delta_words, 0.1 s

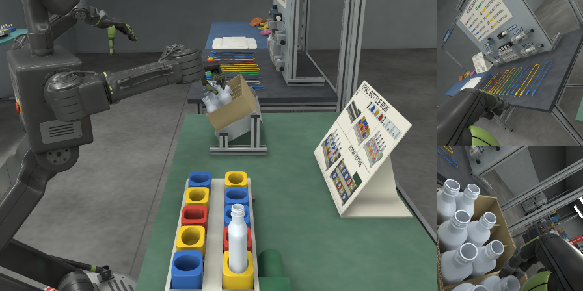R -10 446 1578, 50 87 -1, 63 -35 69, 15, tips 15 31 124, 24 60 126, 6 61 125, -10 40 63, -21 39 57. L -385 318 1786, 21 95 23, -63 31 -71, 96, tips 15 12 123, 21 -106 124, 4 -106 125, -13 -107 122, -28 -104 102. Base. Camera 654, -1 39 92, 100 2 0

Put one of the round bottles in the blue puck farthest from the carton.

R left 6 up 11 away 1 close 14t502521493i498489496m499491496r500500498l501501498 L tipaway 0 B500500500
